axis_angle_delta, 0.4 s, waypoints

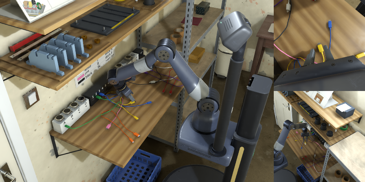R 514 43 964, -20 -43 -88, -89 45 -1, 33. Base. Camera -216 1256 2085, 39 -69 -60, -88 -48 -1

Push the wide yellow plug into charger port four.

position: -0.2 -0.2 -3.1; rotation: 0.78 -0.30 0.54 6.7
base: 0.0 0.0 0.0
